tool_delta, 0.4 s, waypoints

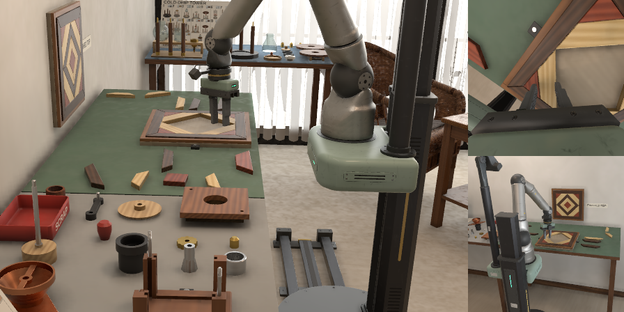R -24 514 1779, 4 100 -5, -72 7 69, 35. Base. Camera 569, 1 33 94, 100 -3 0

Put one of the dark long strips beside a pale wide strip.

R620474496495498453500 B500500500
